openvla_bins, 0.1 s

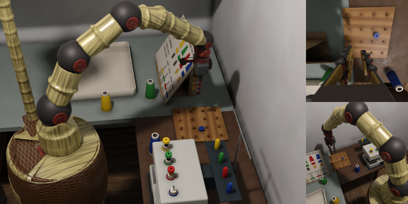R 203 -62 1990, -2 69 72, 11 72 -68, 20. Base. Camera 1521, 0 -73 -69

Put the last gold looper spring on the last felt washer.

129 126 145 129 125 126 40 128 128 128
